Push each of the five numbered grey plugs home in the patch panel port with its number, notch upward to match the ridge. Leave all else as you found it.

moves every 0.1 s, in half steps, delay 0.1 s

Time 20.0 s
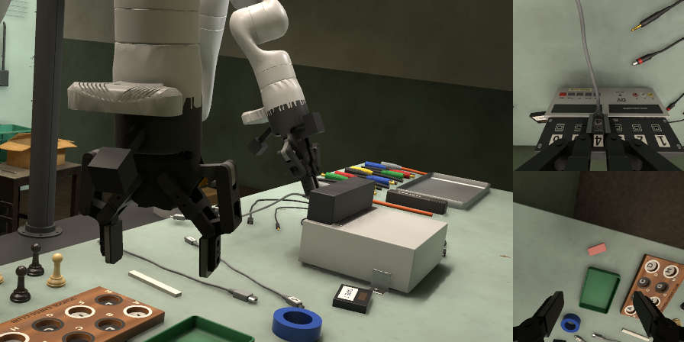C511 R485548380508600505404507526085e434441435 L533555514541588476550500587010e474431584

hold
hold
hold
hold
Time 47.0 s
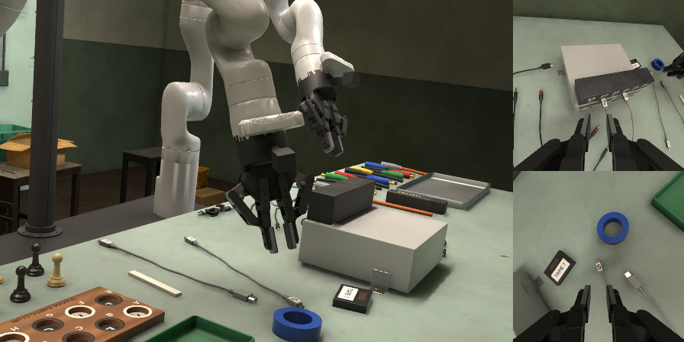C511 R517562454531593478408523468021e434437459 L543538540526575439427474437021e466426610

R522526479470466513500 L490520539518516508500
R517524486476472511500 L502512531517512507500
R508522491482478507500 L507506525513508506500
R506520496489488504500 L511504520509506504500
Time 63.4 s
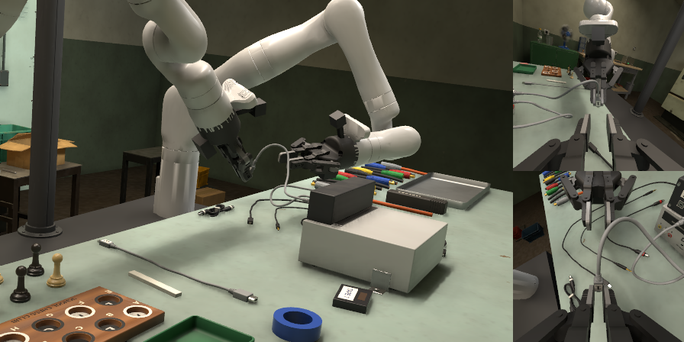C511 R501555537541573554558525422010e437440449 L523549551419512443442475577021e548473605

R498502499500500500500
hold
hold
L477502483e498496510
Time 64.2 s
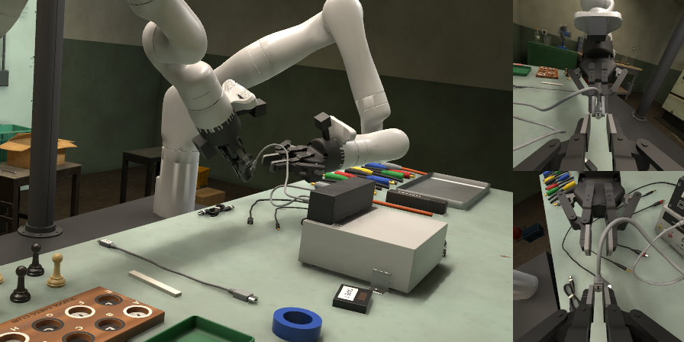C511 R501555537541573555558525423010e437440449 L513550544418511444443475578021e547471605

L472504479
L481502488
L488500493
hold
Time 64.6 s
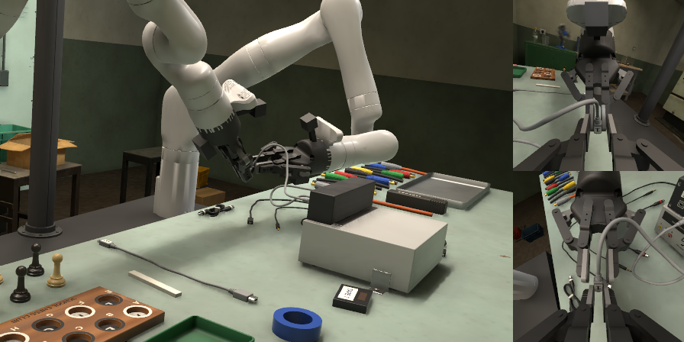C511 R501555537541573555558525423010e437440449 L507551540418511444443475578021e546470602

hold
hold
L500500500500500500479
hold
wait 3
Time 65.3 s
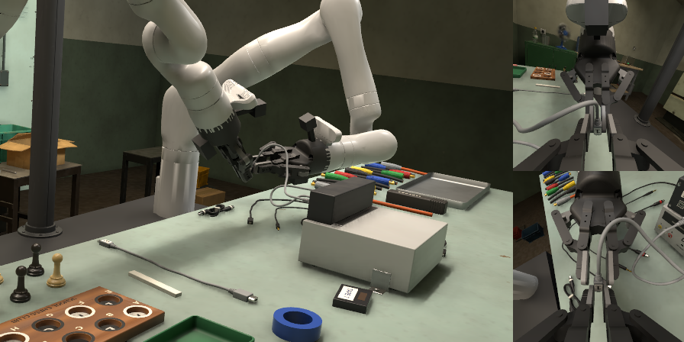C511 R501555537541573555558525423010e437440449 L507551540418512444443475578021e545470602

hold
L500500500
R501500498
hold
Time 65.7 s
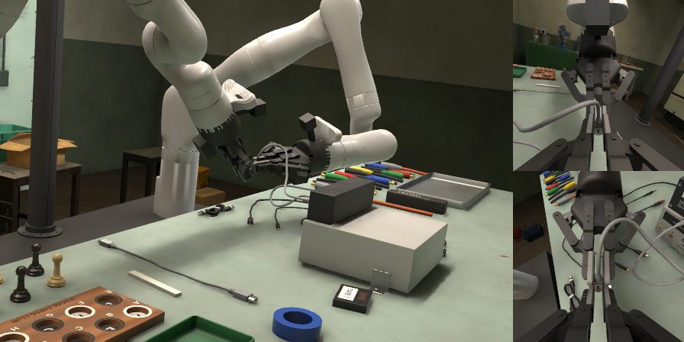C511 R501555537541573555558525423010e437440449 L507551540418512443442475578010e545470602

hold
R501500498500500500511
hold
hold
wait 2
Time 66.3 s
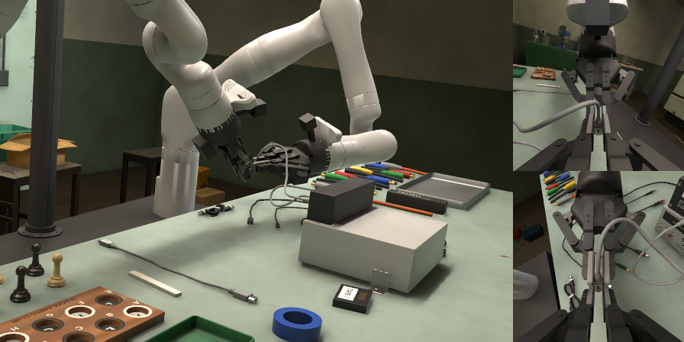C511 R501555537541573555558525423010e437440449 L507551540418512443442475578010e545470602

hold
R493490495
R486470483
R479458473499508502500 L504496502503502497500
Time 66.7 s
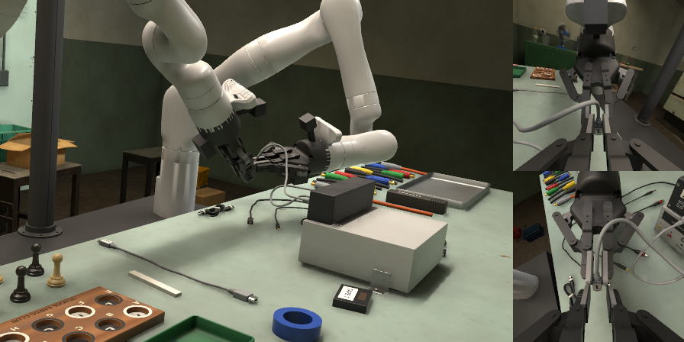C511 R500554536541573555558525423021e436439448 L507551540418511444443475578010e545470602

R478458471494524508500 L512488503506508492500
R479466473491536511500e413458550 L519480506511514485500
R483474478490542513500e420464566 L523476508515520480500
R486478477491546516500e430470568 L525476507517526475500
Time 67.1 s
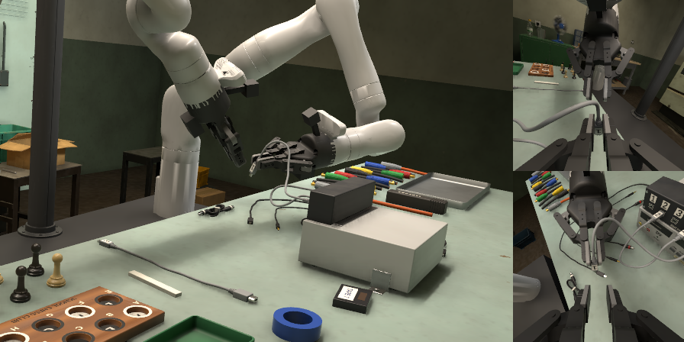C511 R496546530545577546545525414021e421433449 L509549541416519449445475580010e542465600

R484478487494540515500 L524480506520530469500
R486486483494538515500 L523486503519532467500
R488486488494536513500 L520488504516532463500
R488488486496538514500 L521492502514532462500
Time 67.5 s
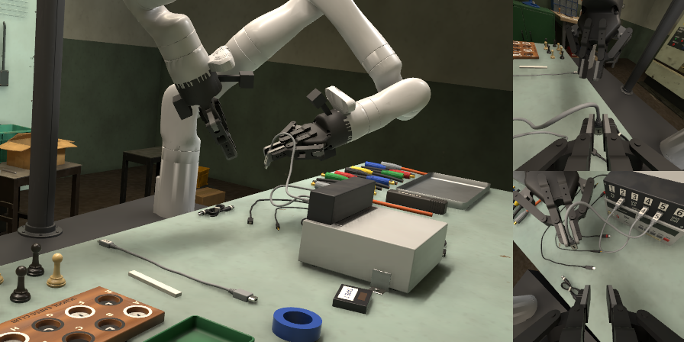C511 R493543526547583528515524404021e409428460 L514545542414540468456474586010e532456592

R487490486497540516500 L521494502512532462500
R484490487497542516500 L519498502509532463500
R483494484499546517500 L519498502508532462500
R483494484501548518500 L517500501506532461500
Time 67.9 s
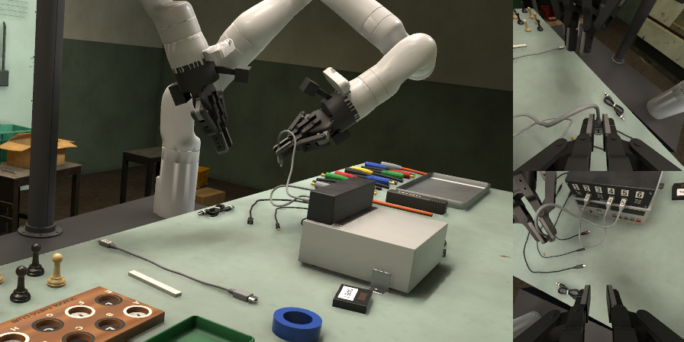C511 R489540522543590511479521405021e409428464 L519543543427568495472476593010e521450586

R483496484503548519500 L518502499504532460500
R482496486505548519500 L518504499502532460500
R482498486507550520500 L516504498499532461500
R482500486510550517500 L516504498495532461500
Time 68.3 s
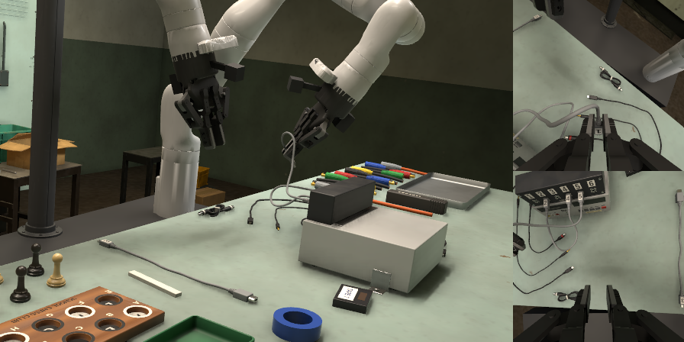C511 R485538518532595499443518420021e412429467 L523543543450586512488479597010e510444583

R482502486513550516500 L519506497493532460500
R482500486513550516500 L519506495491530459500
R482502486513548514500 L518506494491530461500
R482502486514548513500 L516506494487530464500
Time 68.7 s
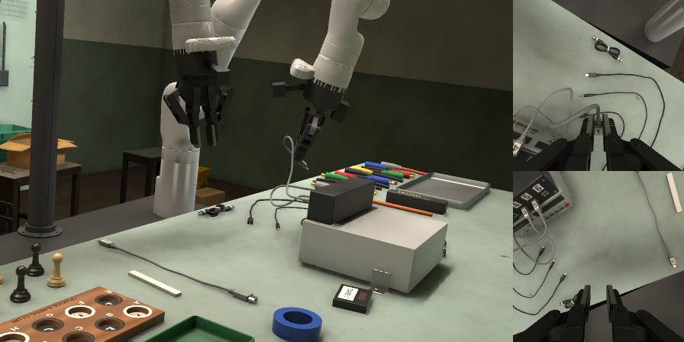C511 R481538515519598498415515450021e414429467 L527545543481597516506485599010e497436586

R483502484515548511500 L516508494486528468500
R482504486518548510500 L516510494485526470500
R482506486518550508500 L514510493484526471500
R481506488519550506500 L514510493485524474500
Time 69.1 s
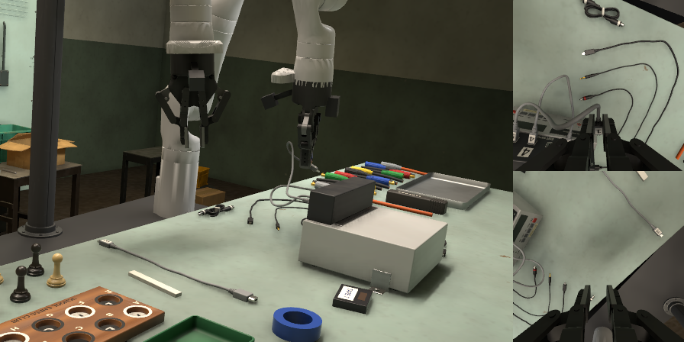C511 R477538512511599505401511487021e410429465 L531547541508599507524491597010e485431593

R482504486520548504500 L514510493484522476500
R483506484519548502500 L513512490483520478500
R483506488520548500500 L514514493483520480500
R482508486520550498500 L517516492484518482500
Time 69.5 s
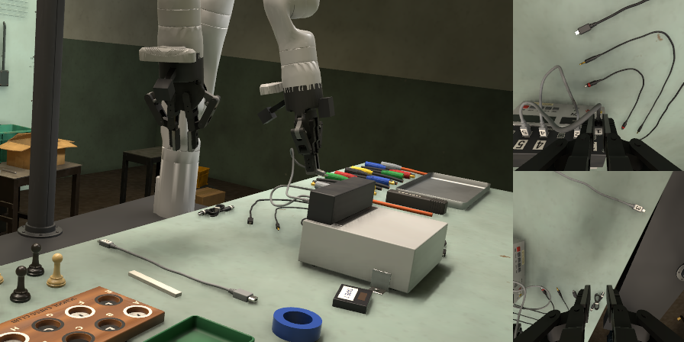C511 R474540509511598514403508522021e402427463 L534549539525597495538495592010e478428600

R482510486519550497500 L519520491486514487500
R484510487518548494500 L520522489491510492500
R486508487517546492500 L524524491
R488508488515540491500 L519522491
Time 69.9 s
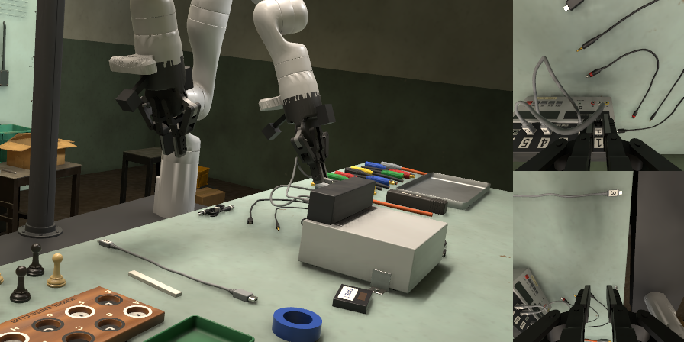C511 R469542506521595523421503562021e389426464 L539553537535592480550500587010e477428601

R491508492511532494500 L514516493
R492504494506520496500 L509508495
hold
R500500500
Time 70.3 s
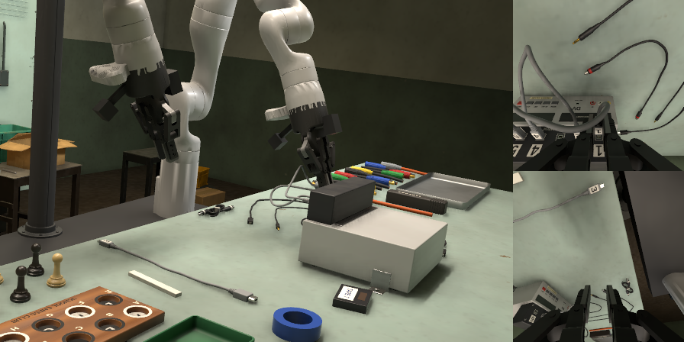C511 R467544504532592524439500579021e379426465 L542557535535591480550500587010e481429598

R500500500500500500500
R500500500 L500500500
L503500499499500497500
L505502498499502497500
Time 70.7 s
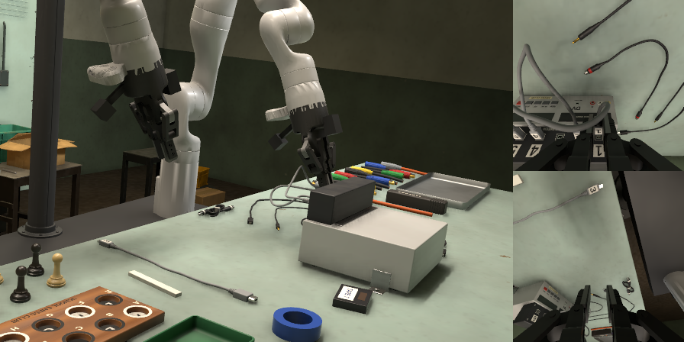C511 R467543504532591524439500580021e379426465 L542557535535591480550500587010e481429598

L505500498499502497500
L506500496
L506500496
L508500497
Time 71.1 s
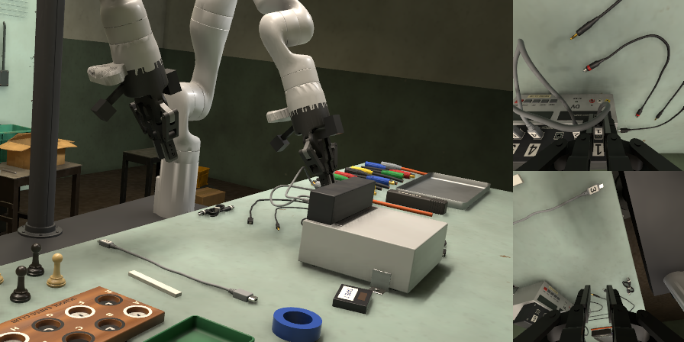C511 R467543504532591524439500579021e379426465 L543557534537591479551500586010e481429597

L511498496
L514498493
L519496491
L523494488e503502488
